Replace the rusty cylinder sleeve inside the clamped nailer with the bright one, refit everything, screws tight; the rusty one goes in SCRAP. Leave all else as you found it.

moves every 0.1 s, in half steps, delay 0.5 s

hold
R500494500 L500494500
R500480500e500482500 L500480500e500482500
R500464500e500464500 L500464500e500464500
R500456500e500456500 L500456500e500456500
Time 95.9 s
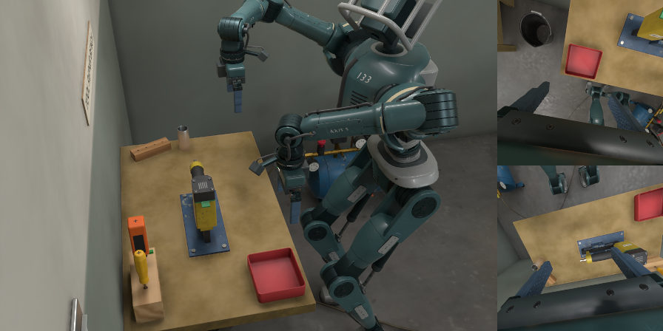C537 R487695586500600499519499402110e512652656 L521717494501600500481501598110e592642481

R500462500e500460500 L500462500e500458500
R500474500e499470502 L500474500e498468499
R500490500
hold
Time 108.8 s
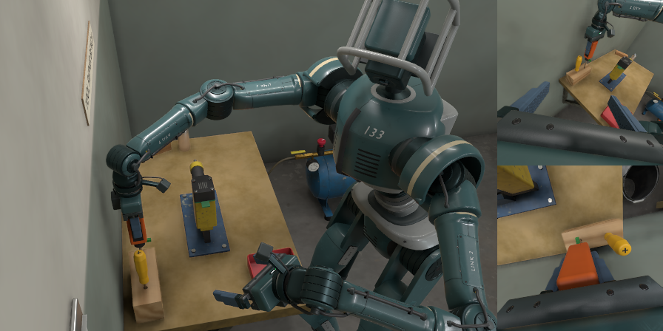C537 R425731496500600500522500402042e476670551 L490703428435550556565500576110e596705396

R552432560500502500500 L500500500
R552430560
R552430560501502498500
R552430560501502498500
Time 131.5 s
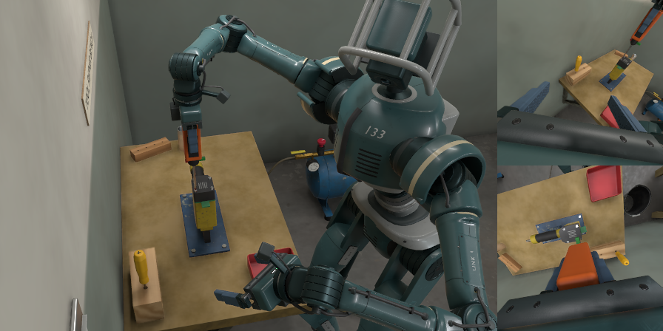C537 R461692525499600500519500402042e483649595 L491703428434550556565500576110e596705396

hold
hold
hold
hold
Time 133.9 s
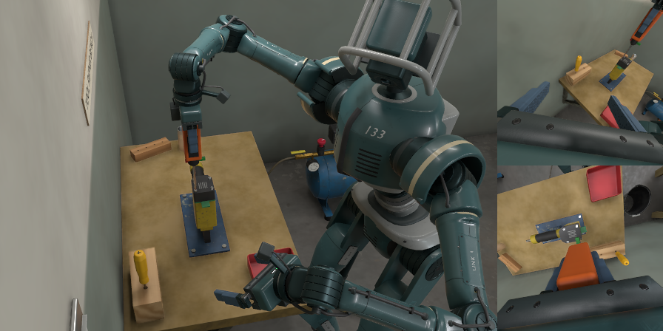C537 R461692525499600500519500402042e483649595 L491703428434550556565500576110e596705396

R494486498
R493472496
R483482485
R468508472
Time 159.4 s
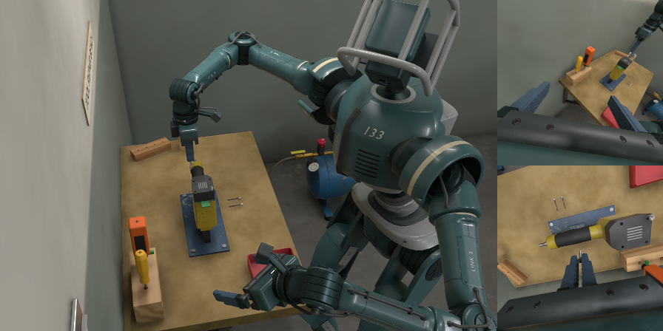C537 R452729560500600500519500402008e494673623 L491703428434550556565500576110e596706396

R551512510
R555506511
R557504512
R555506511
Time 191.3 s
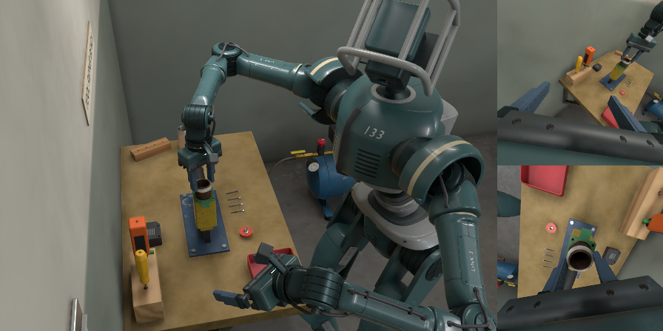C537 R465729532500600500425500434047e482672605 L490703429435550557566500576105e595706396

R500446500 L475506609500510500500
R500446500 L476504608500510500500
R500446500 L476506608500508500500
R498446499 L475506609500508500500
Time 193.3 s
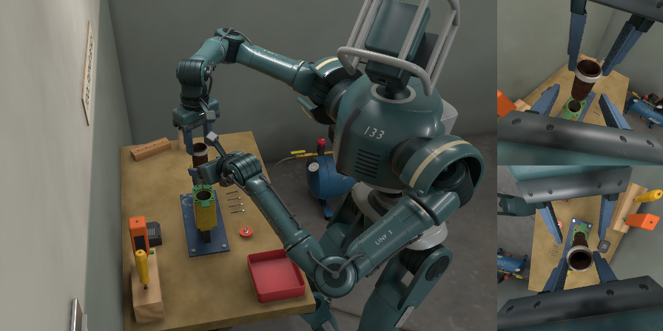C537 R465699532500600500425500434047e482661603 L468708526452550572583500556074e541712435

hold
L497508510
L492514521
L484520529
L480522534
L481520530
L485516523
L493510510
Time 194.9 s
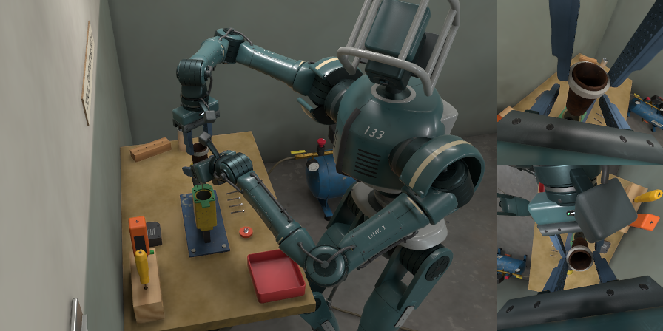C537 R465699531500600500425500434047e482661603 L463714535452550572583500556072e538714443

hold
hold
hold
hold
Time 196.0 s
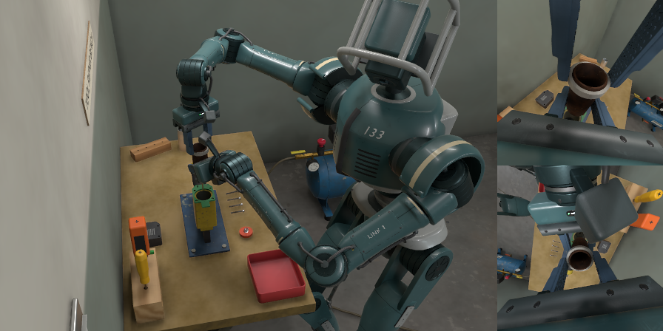C537 R465698532500600500425500434047e482661602 L463714535451549572583500556039e538714443

R501480498
R500488500
R500496500
hold
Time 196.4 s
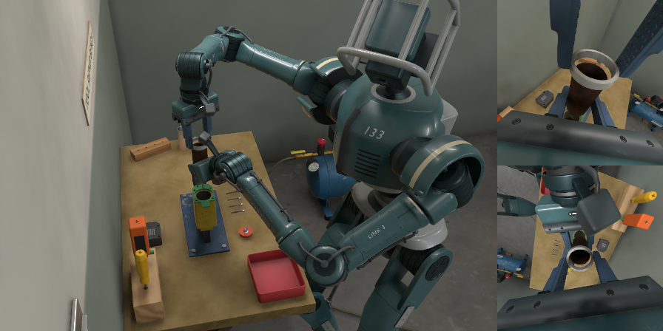C537 R465693532500600499425500434047e482659602 L463714535452550572583500556039e538714443

hold
R497500512
R494500527
R490504551
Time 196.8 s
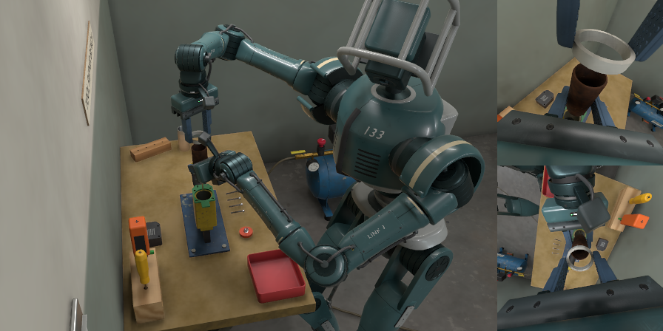C537 R465689531500600500425500434047e482657601 L463714535452550572583500556039e538714443

R484510572e526514555
R480524586e534522566
R479538590
R481548590
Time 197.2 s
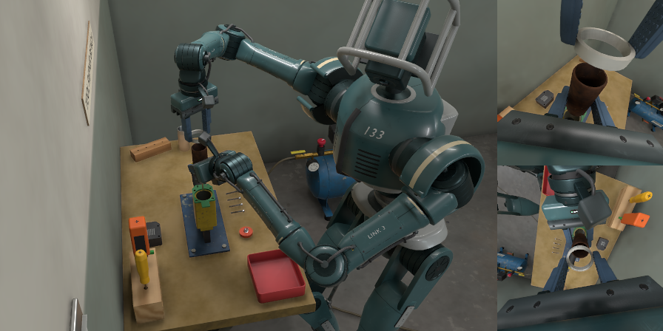C537 R464689534500600500425500434047e483658603 L463714535452550572583500556039e538714443

R481552590
R481554588
R480552588
R480552588
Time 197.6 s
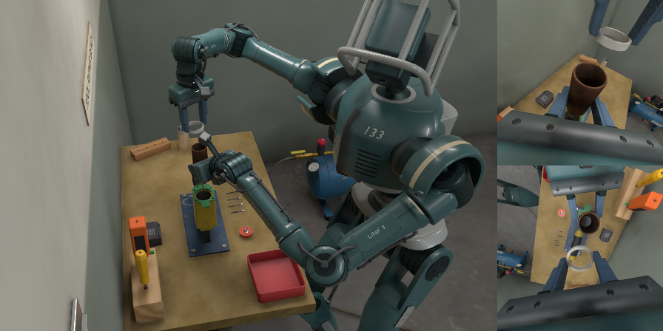C537 R460695552500600499425500434047e490663617 L463714535452550572583500556039e538714443

R480554588
R481552588
R480552588
R480552588
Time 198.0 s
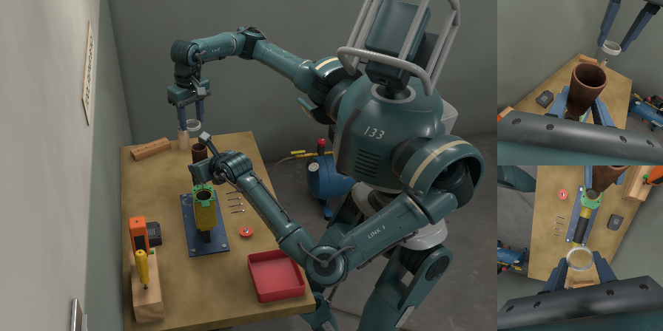C537 R456706571500600499425500434047e500671629 L463714535452550572583500556039e538714443

R480552588
R480552588
R480552588
R481552588
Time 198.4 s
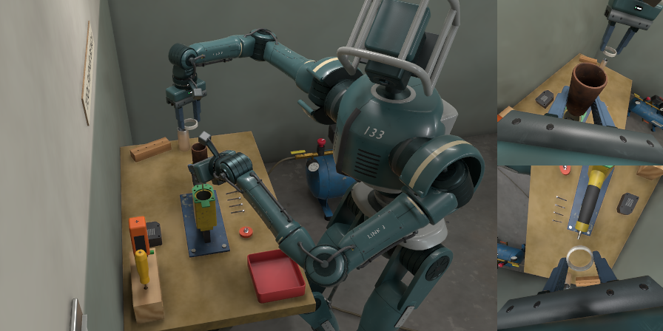C537 R451718591500600499425500434047e510676636 L463714535452550572583500556039e538714443

R481554588
R480554588
R480552588
R480552588
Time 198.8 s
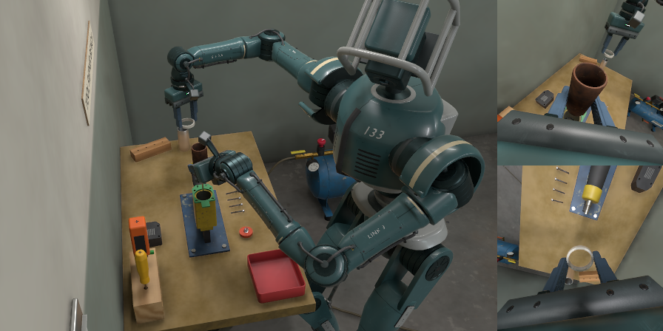C537 R447730610500600499425500434047e516678640 L463714535452550572583500556039e538714443

R480552586
R482548578
R484540564
R491532539
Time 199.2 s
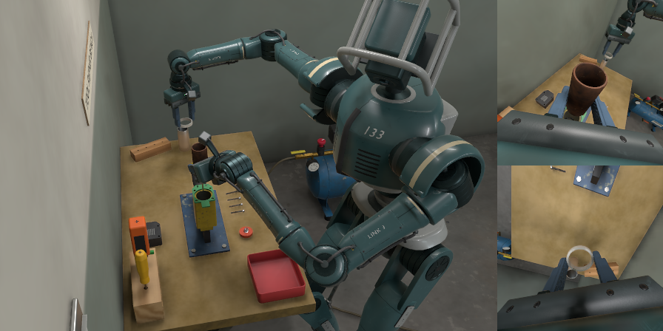C537 R443741630500600499425500434047e517678640 L463714535452550572583500556039e538714443

R498526516
R499514504
hold
hold
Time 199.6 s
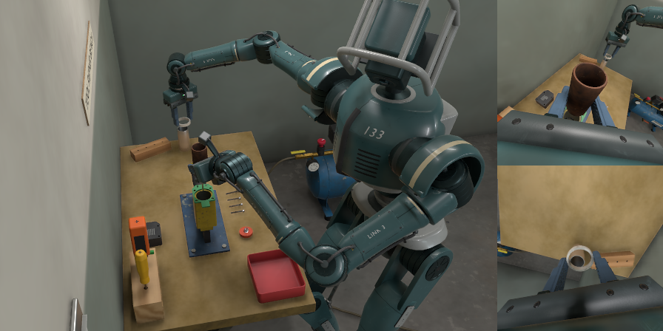C537 R439752647500600499425500434047e511679637 L463714535452550572583500556039e538714443

hold
hold
hold
hold
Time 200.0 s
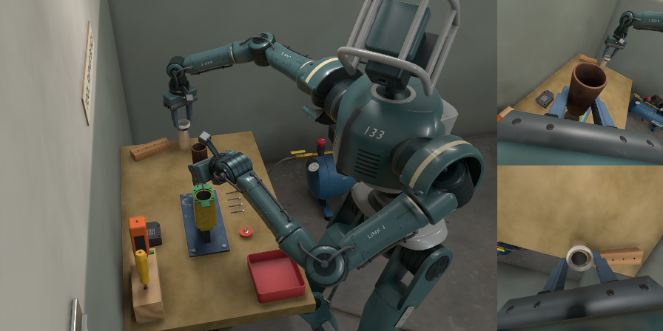C537 R438755649500600500425500434047e510680636 L463714535452550572583500556039e538714443

R498508508
R496518515
R493524517
R494526515
R497526510
R499526504
R500528500
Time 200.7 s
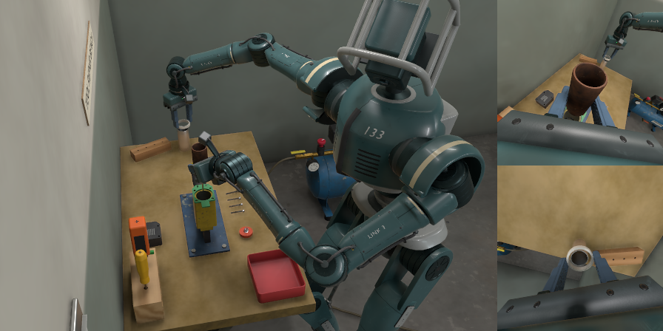C537 R438757651500600500425500434047e508680636 L463714535452550572583500556039e538714443

R501532498
R502536501
R502532501
R502522501
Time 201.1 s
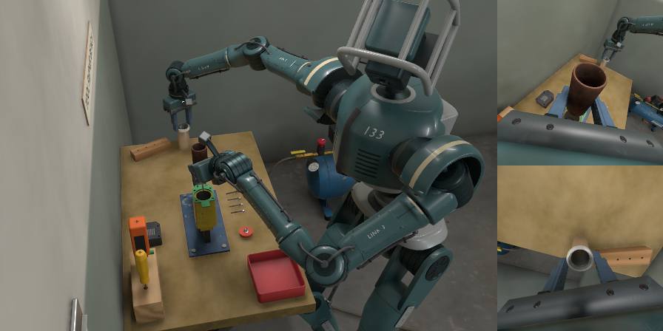C537 R437763653500600500425500434047e505682633 L463714535452550572583500556039e538714443

hold
hold
hold
R501506498501500498515
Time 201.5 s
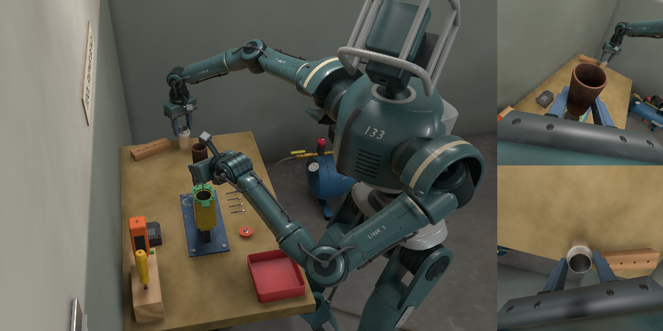C537 R437768653499600500425499434047e503684632 L463714535452550572583500556039e538714443

hold
hold
hold
hold
hold
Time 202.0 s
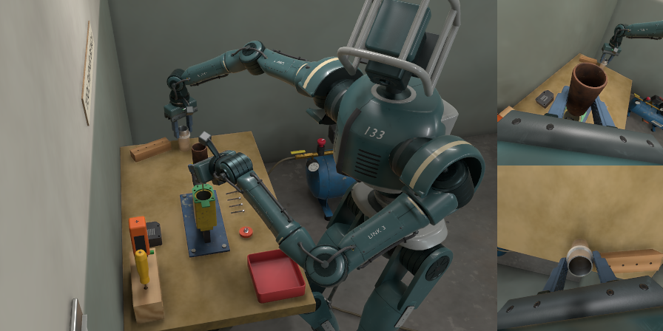C537 R437769653499600500425500434048e503684631 L463714535452550572583500556039e538714443

hold
hold
R500486500
R500472500
R504456493
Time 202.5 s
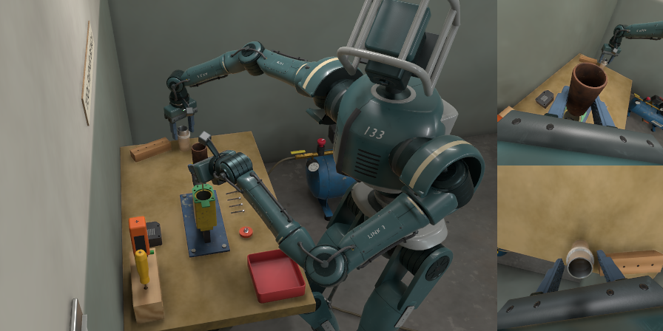C537 R437770653500600500425500434062e502685631 L463714535452550572583500556039e538714443

R506444477
R515442452
R522446429500500500496
R527446418
R528444414
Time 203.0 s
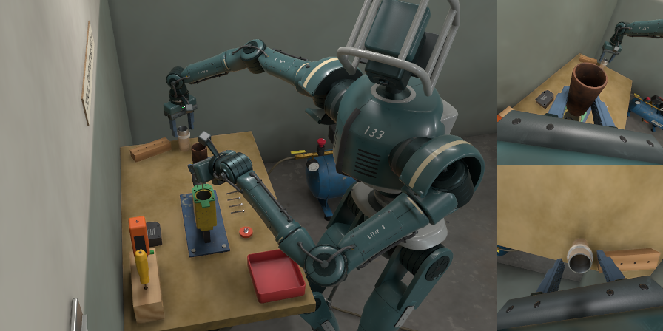C537 R437764652500600500425500434062e505682633 L463714535452550572583500556039e538714443

R527444412
R527444410
R529444411
R529444413
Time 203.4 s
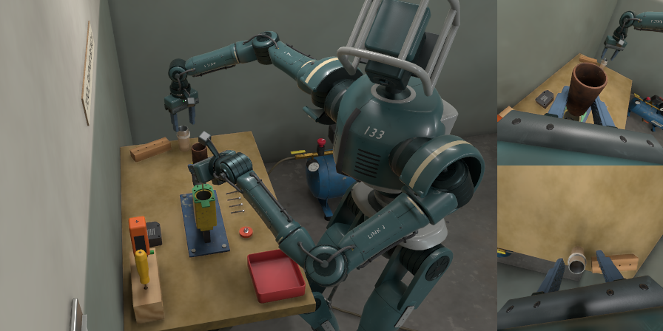C537 R442752638500600500425500434058e515679639 L463714535452550572583500556039e538714443

R527444412
R527444412
R527446412
R529446413
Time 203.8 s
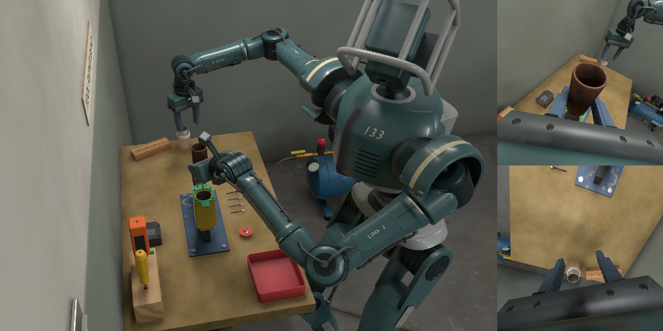C537 R448739619499600501425500434058e519677642 L463714535452550572583500556039e538714443

R529444413
R527444412
R527444412
R527444412e451484466 Le500500500
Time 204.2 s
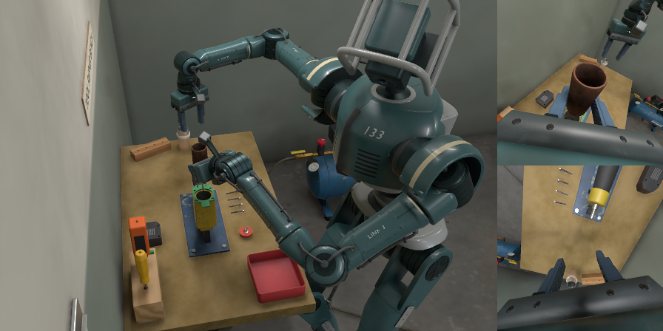C537 R454727600500600500425500434058e517677640 L463714535452550572583500556039e538714443

R528444414500500500500
R526444414
R527446412
R523446411
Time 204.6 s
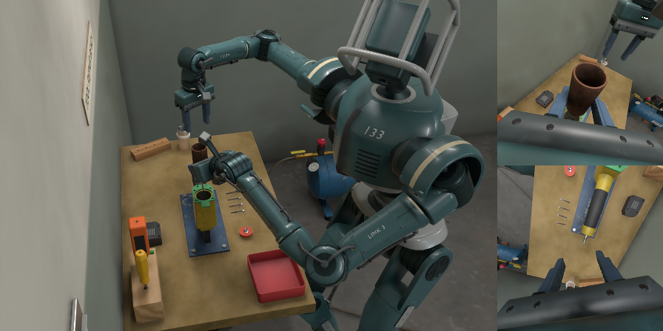C537 R460714581500600500425500434058e508676635 L463714535452550572583500556039e538714443

R516456407
R505468402
R492482404e457466425
R485492415e469462433
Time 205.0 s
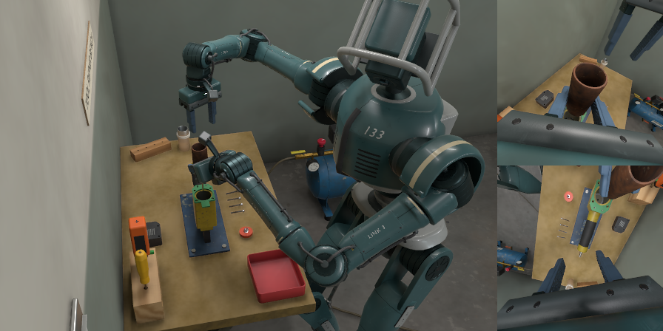C537 R466702561500600500425500434058e496671625 L463714535452550572583500556039e538714443

R486498440e481474451
R489500464
R494500484
hold
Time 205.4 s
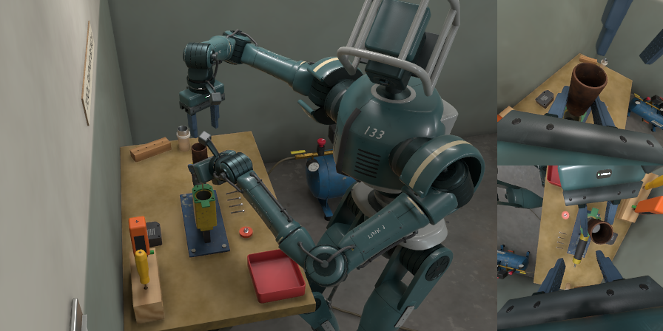C537 R467694541500600500425500434058e485665609 L463714535452550572583500556039e538714443

hold
hold
hold
hold
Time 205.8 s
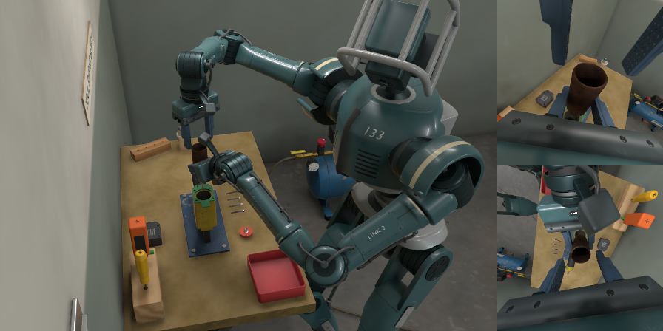C537 R465694531500600500425500434058e481661601 L463714535452550572583500556039e538714443

hold
R500510500500500500497
R499522502500500500497
R499534502
R502540501
R502536501
R499526502
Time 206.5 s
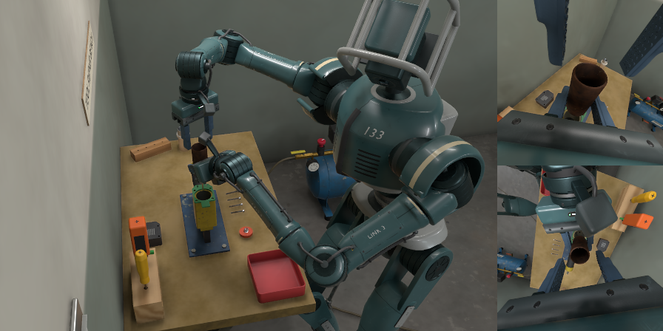C537 R465695531500600500425500434055e481661601 L463714535452550572583500556039e538714443

R499514502
hold
hold
R501500498500500500460
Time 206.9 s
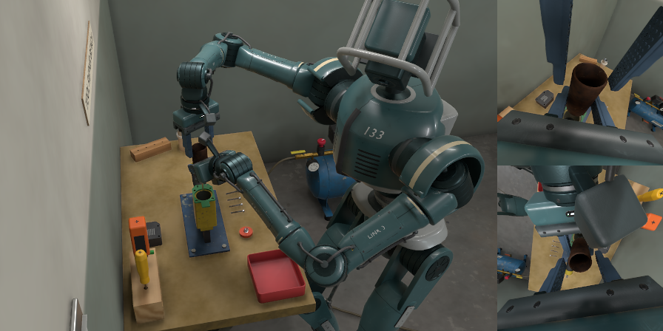C537 R465702532500600500425500434055e481665603 L463714535452550572583500556039e538714443

R501500498500500500460
R500500500500500500460
R500498500500500500460
R500498500500500500490
R500500500500500500490
